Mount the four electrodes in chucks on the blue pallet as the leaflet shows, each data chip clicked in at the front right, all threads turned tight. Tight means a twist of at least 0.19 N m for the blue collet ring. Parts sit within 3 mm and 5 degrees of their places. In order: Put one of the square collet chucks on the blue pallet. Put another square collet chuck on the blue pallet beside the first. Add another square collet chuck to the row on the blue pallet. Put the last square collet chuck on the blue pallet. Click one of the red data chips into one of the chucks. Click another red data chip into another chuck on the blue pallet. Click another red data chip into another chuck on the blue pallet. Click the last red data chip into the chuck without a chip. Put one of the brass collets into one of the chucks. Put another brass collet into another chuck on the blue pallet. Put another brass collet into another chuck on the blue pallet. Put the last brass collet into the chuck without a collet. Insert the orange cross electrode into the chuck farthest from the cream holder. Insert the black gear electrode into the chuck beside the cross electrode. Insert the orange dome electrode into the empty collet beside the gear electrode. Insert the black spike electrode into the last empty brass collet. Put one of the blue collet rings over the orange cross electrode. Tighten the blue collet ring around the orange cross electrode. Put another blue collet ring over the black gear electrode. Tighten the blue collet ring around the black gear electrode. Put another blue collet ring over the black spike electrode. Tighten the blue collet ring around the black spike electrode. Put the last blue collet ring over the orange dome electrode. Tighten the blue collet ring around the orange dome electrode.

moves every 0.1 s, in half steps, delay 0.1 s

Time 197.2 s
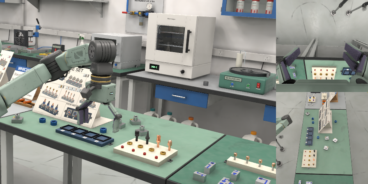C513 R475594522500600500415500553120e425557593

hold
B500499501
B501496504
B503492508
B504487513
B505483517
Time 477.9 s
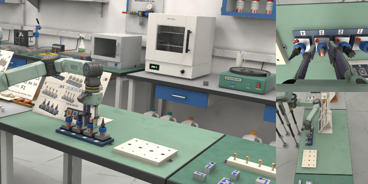C513 R457628637500600500413500549038e396575704

R500498500500388500500
R500500500500388500500
R500500502500386500500
R500500502500386500500
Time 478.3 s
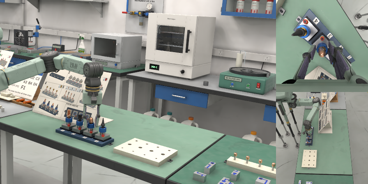C513 R457628637500600500405500469038e395570703

R500500500500386500500
R500500500500388500500e500504502
R498500500500388500500
R498500502500386500500e496494501
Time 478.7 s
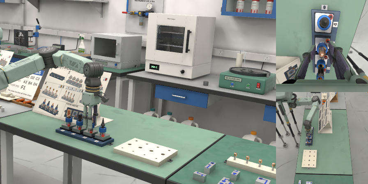C513 R456628637500600500470500405038e394567702

R500498500500390500500e500504502
R500500500500388500500e502506502
R500502500500386500500e500502502
R500500500500386500500e502504500
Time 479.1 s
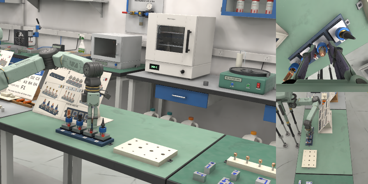C513 R456628637500600500550500413038e394566702

R500500498500386500500
R500500500500388500500e498494498
R498500500500390500500e502506500
R500500500500392500500
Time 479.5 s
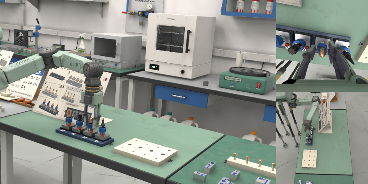C513 R456628637500600500598500478038e394567703

R500500500500424500500
R500500498500468500500
hold
R500500500500500500483
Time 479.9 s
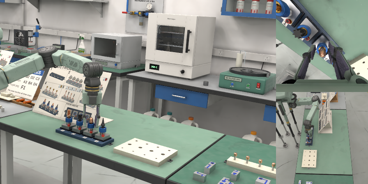C513 R456628637500600500597500523038e393565702

hold
hold
hold
hold
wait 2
